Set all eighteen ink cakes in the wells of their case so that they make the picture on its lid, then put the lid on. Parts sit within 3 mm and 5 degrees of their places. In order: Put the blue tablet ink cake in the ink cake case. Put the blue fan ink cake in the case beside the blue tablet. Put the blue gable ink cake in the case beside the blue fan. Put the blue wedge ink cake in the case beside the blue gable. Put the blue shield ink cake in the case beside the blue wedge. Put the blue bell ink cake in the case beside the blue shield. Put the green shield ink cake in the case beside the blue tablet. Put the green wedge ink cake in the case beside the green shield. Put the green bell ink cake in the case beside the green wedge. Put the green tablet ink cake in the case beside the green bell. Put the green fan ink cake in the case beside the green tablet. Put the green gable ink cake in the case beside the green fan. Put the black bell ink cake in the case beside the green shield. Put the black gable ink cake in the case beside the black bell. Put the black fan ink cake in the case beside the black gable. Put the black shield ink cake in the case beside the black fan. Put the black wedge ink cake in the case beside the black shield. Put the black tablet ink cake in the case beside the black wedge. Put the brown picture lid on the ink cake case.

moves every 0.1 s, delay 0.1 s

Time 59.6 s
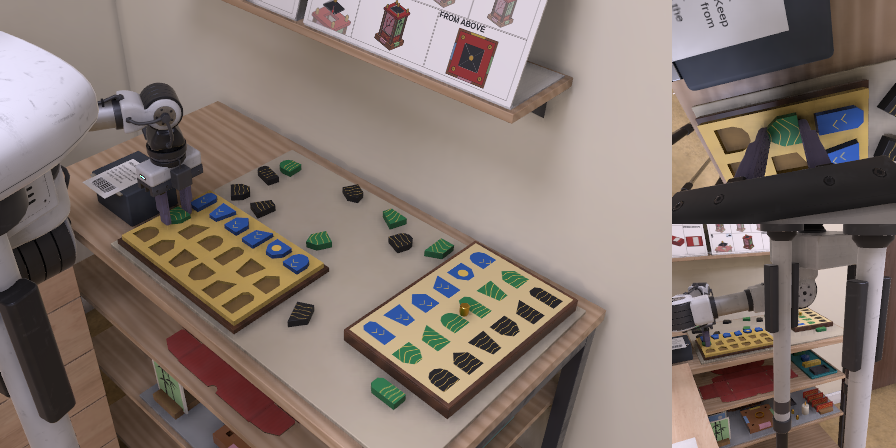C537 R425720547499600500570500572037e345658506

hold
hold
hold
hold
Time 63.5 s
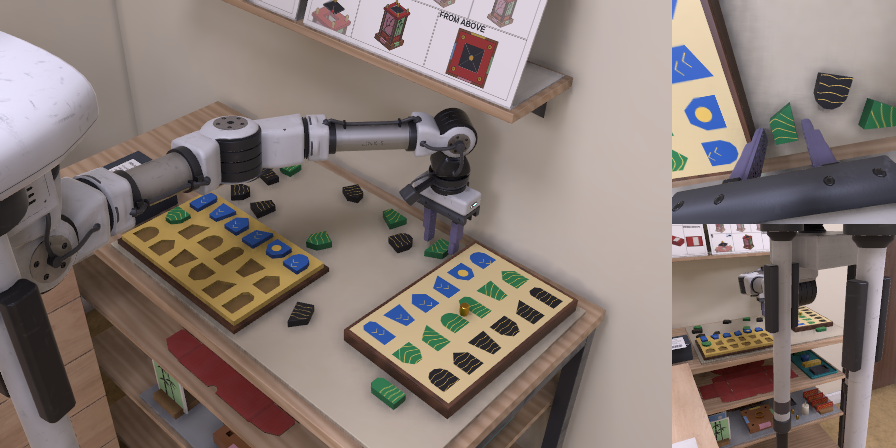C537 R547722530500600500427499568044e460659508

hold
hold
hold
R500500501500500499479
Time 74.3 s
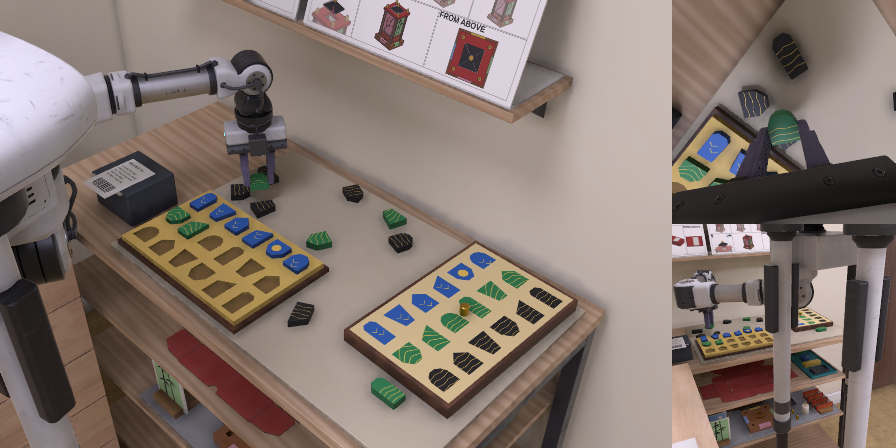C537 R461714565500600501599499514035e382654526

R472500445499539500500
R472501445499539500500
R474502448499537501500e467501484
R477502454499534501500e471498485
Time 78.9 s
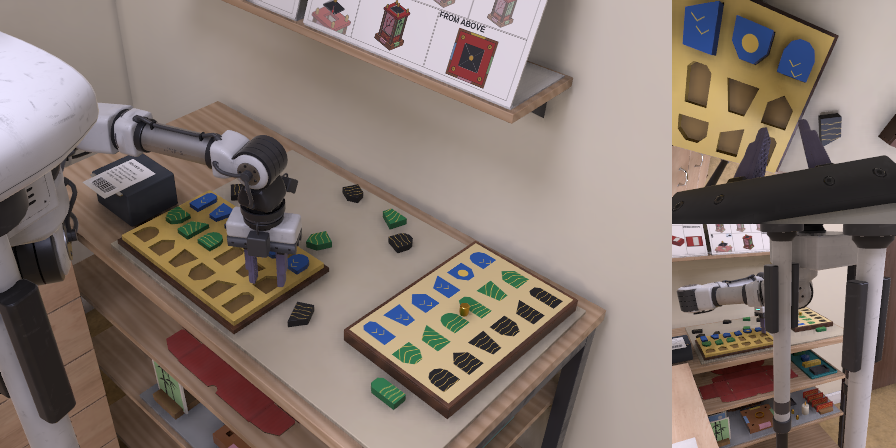C537 R474716495500600500599500486037e390658527

R545502449499473499500
R546501450500472499500e572507490
R546502450500472500500e571505485
R546502449500473500500e569506479
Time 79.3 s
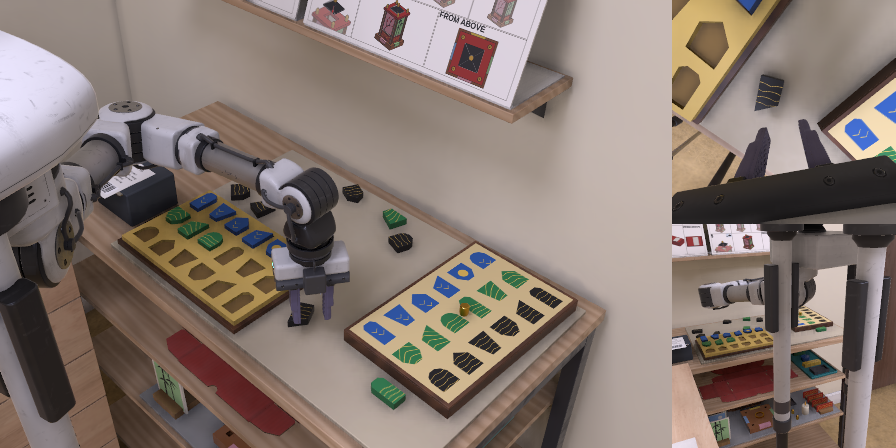C537 R493716474500600500597500525037e420662526

R544502450499473499500e563507474
R540502455500475499500e555504473
R535502461500479499500
R526503472500485499500
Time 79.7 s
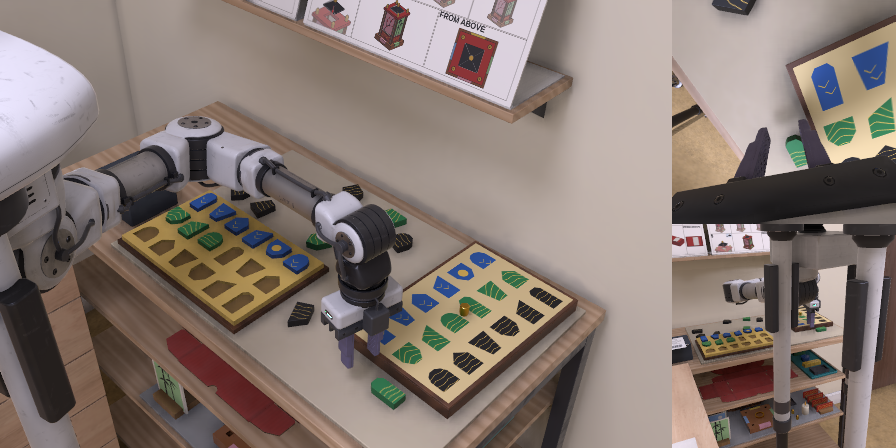C537 R511717454500600501581500558037e447664516

R516503483500490499500
R507502493
R502501498
R500501500499500500500
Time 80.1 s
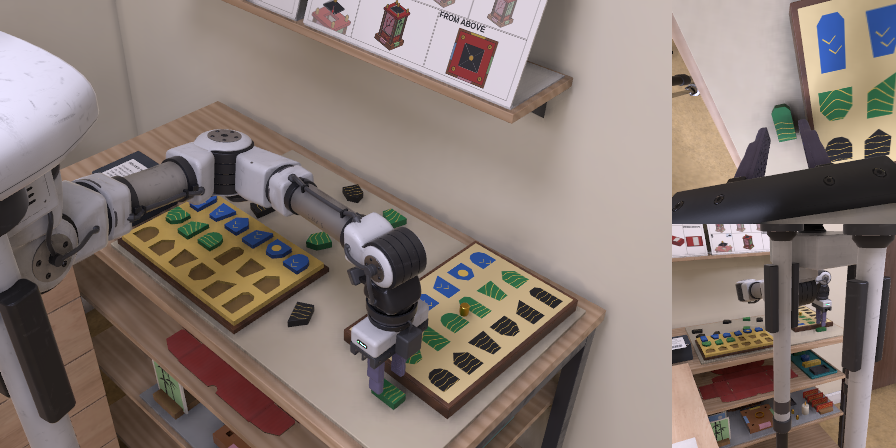C537 R519718446501600501571499571037e456665510

hold
R500501500
R500507500
R500513500
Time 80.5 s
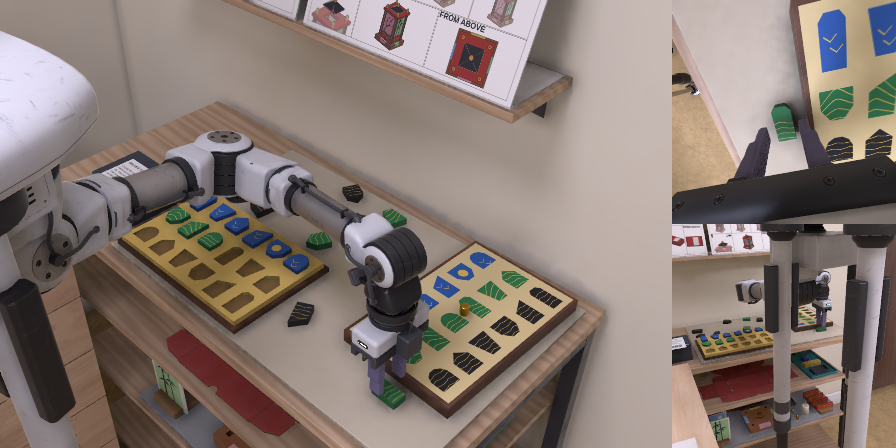C537 R519718446501600500571500571037e456666510

R500515501500500501500
R500512501
R500507500
hold
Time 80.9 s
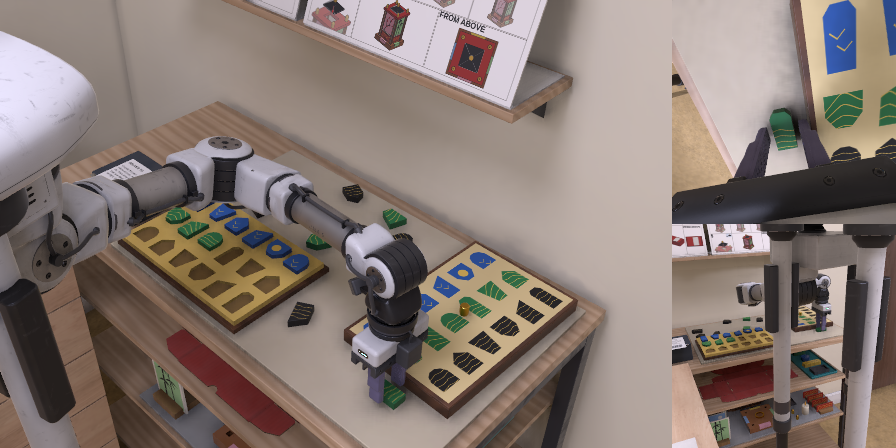C537 R519724446500600500571500571037e456669509

hold
R500500500500500500482
hold
hold
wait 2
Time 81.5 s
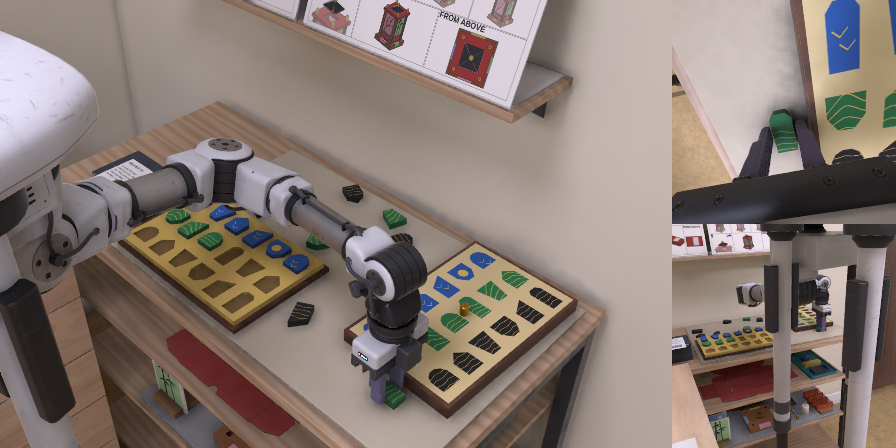C537 R519724446500600500571500571026e456669509

hold
R500498500
R500492500500500500493
R499485501500501500504
R496480505500503500500e496488506
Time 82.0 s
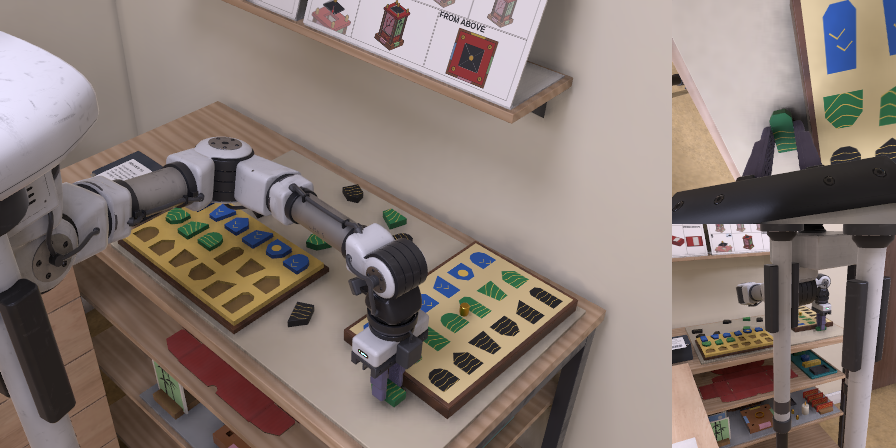C537 R519722446500600500571500570025e456669509

R490479512500507500500e489486511
R480485523500514500500e475490519
R470493534500520500500e461495525
R462498544500525500500e447496529
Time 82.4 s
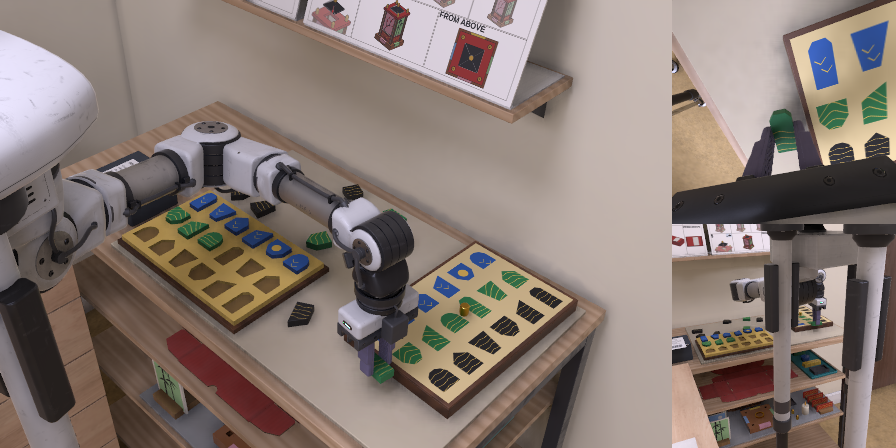C537 R513715452500600500580500560025e451664514

R457499549500529500500e438495528
R455499552500531500500e432494524
R455499552500531500500e430493518
R455499552500531501500
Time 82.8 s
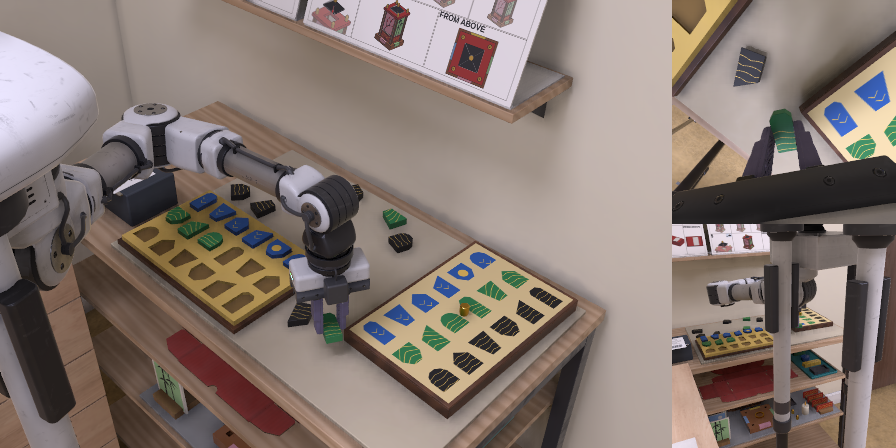C537 R495715472501600500597499522025e426662525

R455500552501531501500
R455500553501531500500
R455500553500531500500e430491495
R455500552500531500500e433489490
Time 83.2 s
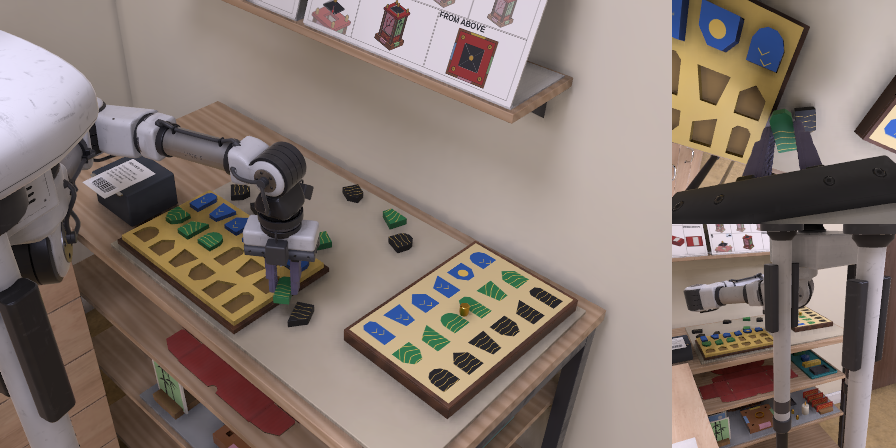C537 R476715494501600500598499479025e396660528

R456501551500531500500
R460501547500528500500
R465502540501524501500
R475502529501518501500
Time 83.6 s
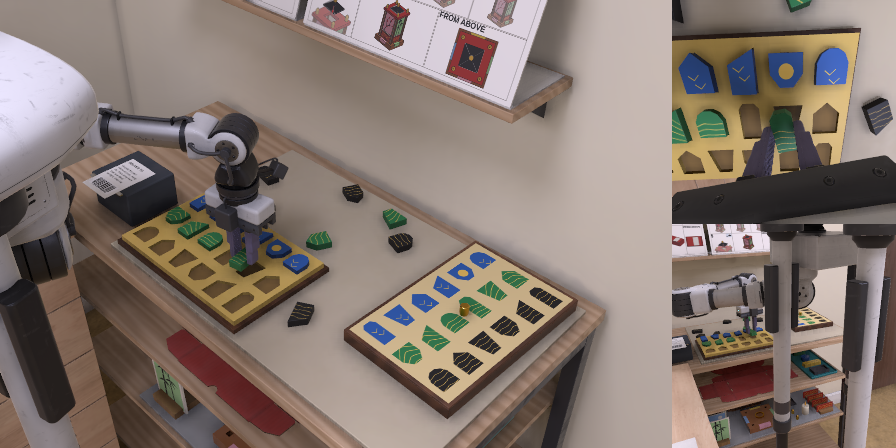C537 R459715514500600499581499442025e371657522

R485502519500512500500
R493501509
hold
R500500500501500500500
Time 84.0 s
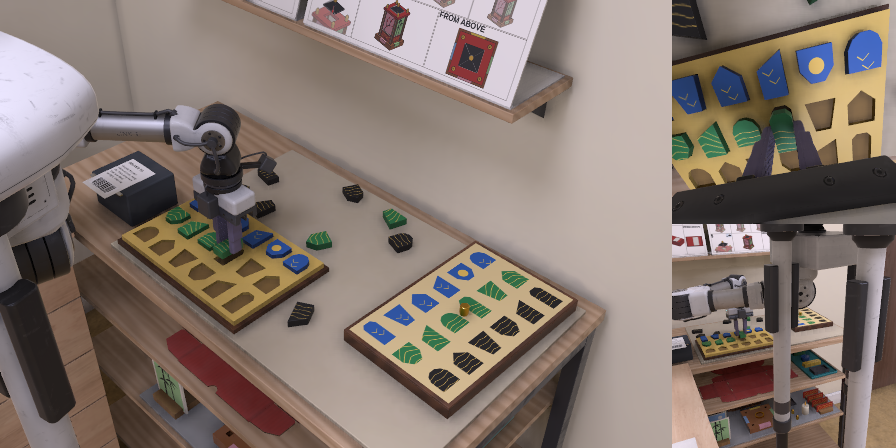C537 R453716520500600499572499431025e363656519

hold
hold
hold
R500502500
R500505499
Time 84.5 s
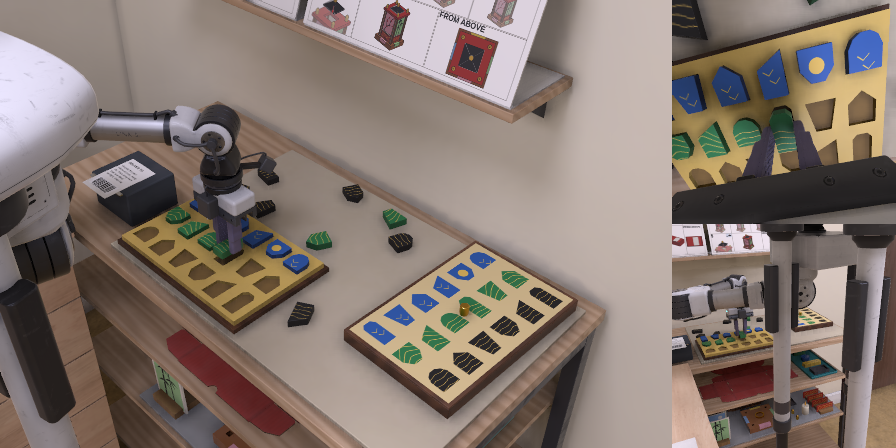C537 R453716520500600500572500430025e363656519

R500506499
R500506500e500499500
R500506500
R500505500
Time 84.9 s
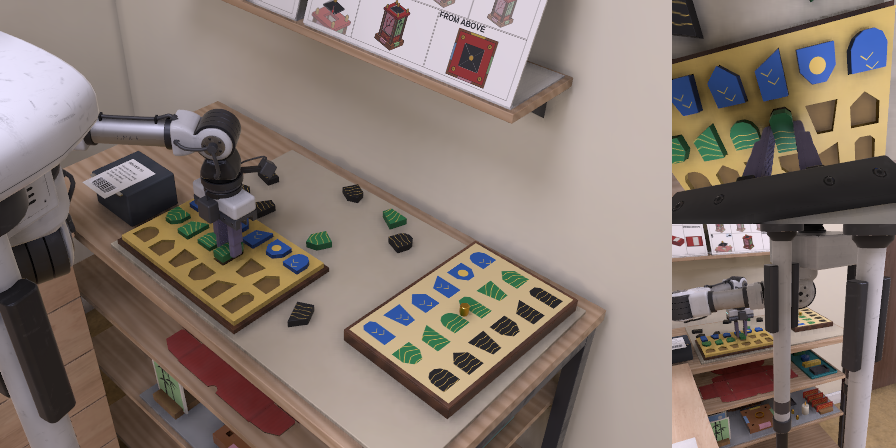C537 R453718520500600500572500431025e363657519

R501505500
R500505500
R500504500
hold
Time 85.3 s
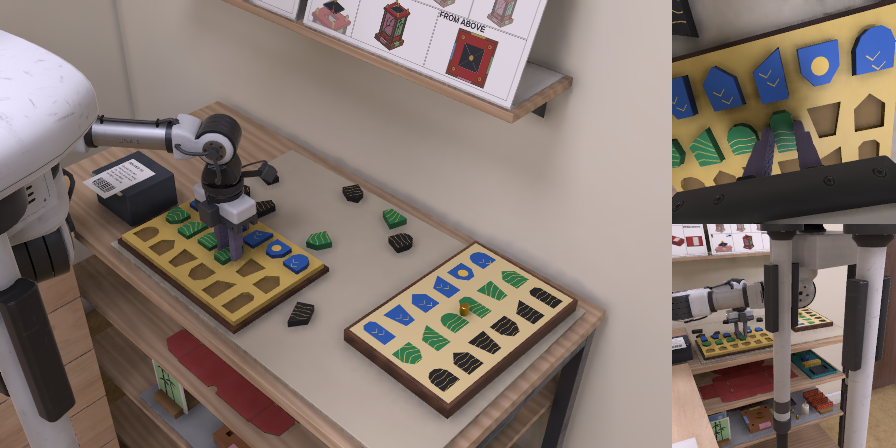C537 R453720520500600500572500431025e363658519

hold
R500501500500500500519
hold
hold
hold
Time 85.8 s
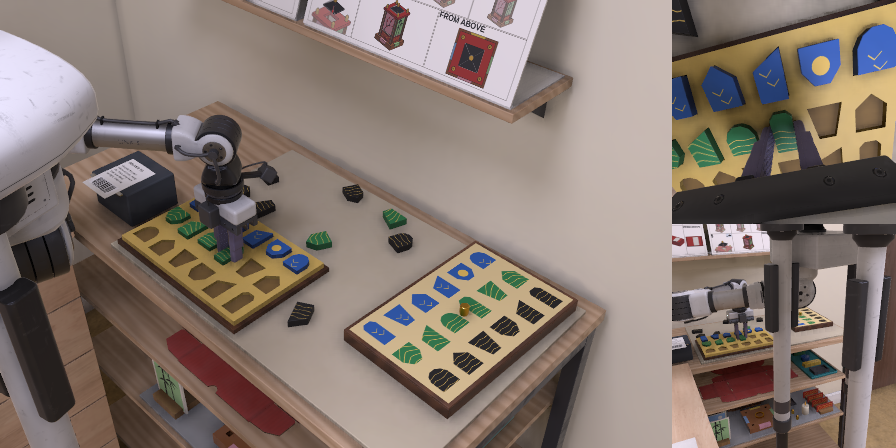C537 R453720520500600500572500431033e363658519

hold
hold
R500496500
R500489500
R500487500
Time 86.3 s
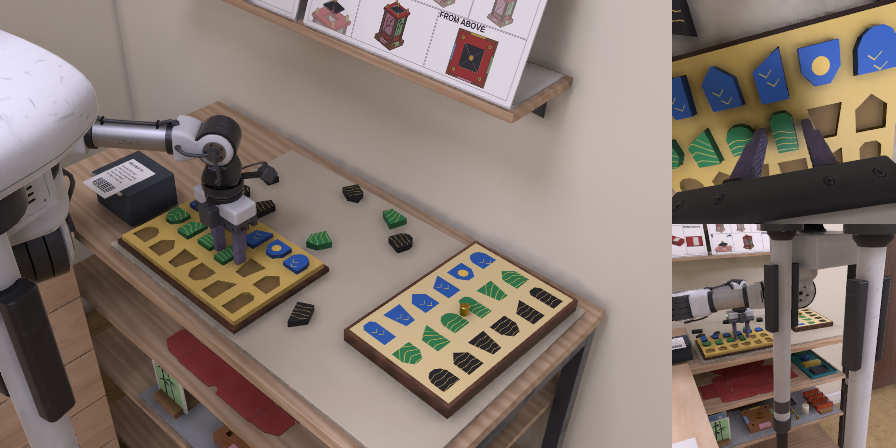C537 R453720520500600500572500431044e363658519

R500492500
hold
hold
R504499502500495500512
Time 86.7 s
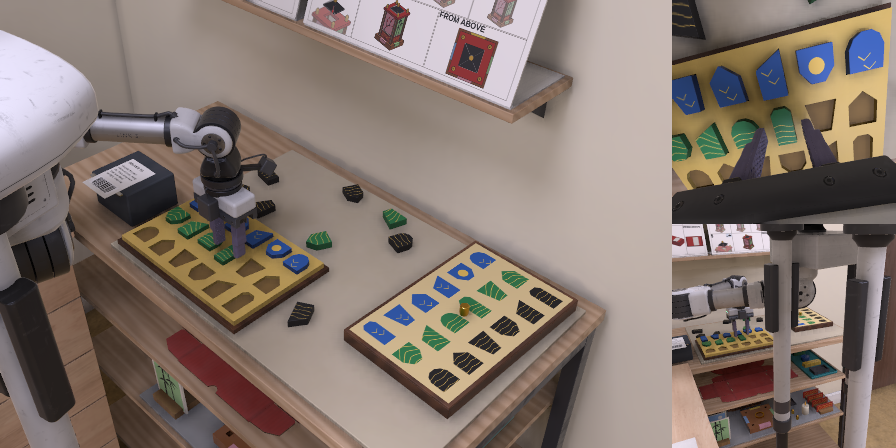C537 R453716520500600500572500431044e363656519

R510498505500489500500
R520498509499478500500
R530498512500468500500
R538499516500459500500e538501514
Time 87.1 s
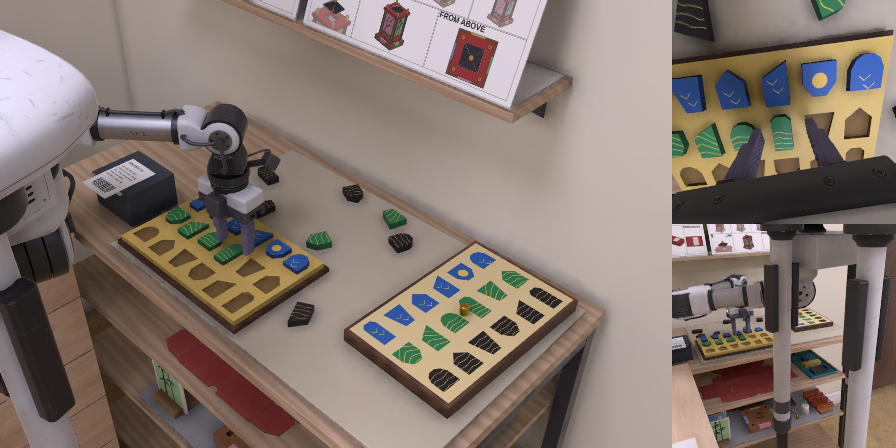C537 R457716522500600500582500443056e367657520

R543499518500453500500e544499514
R545499520500451500500
R545499520501451500500
R545500519501450500500
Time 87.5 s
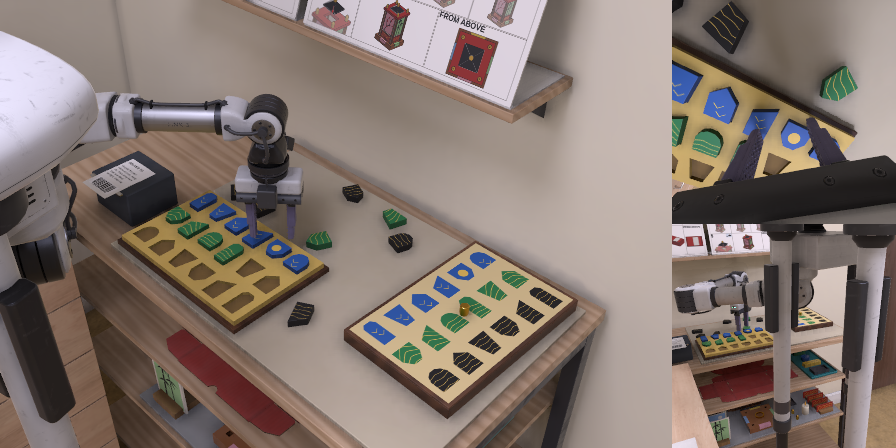C537 R474715530500600499600500503056e384657526

R545500519501450500500e544503504
R545501520500450500500e546501502
R545501520500450500500e547498500
R545502519501450500500
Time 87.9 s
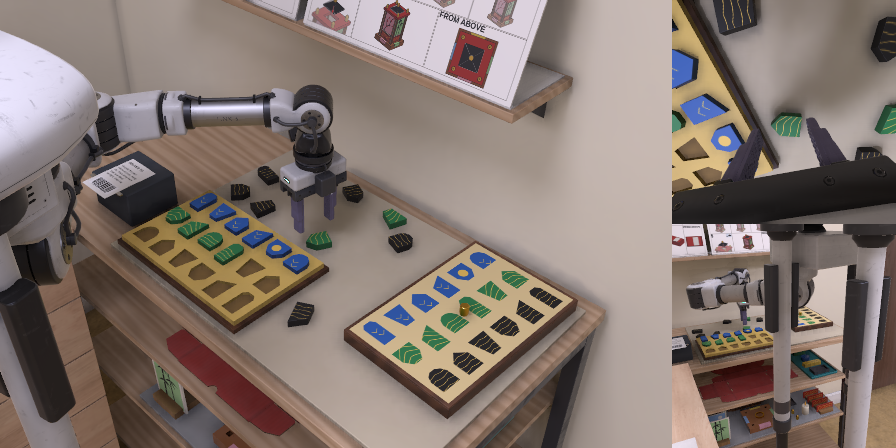C537 R492715538499600500574501567056e403659528

R546502520501451499500
R546503520501451499500
R544503520501451500500e550497488
R540503518501455500500
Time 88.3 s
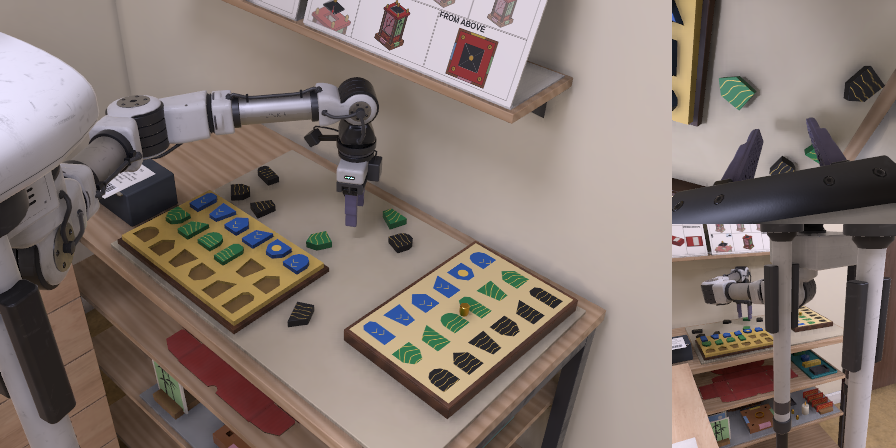C537 R511716546500600500513501599056e423660526

R535502516501461500500
R525503511501472500500
R516503507501483499500
R507502504501492499500
